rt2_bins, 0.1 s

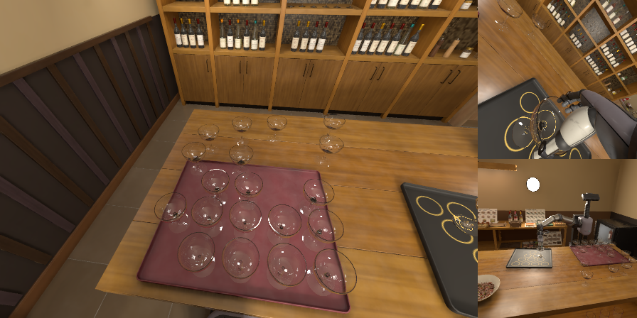R 450 -627 1067, 0 0 -100, 100 -8 0, 81, tips 8 -9 103, 18 88 104, 3 89 102, -11 85 102. Base. Camera 130 7 1497, 68 9 -72, 13 -99 0

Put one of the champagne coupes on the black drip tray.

0 128 128 122 128 127 128 33 128 128 128 128 128 128 128 128 128 128 128 128 128 128 128
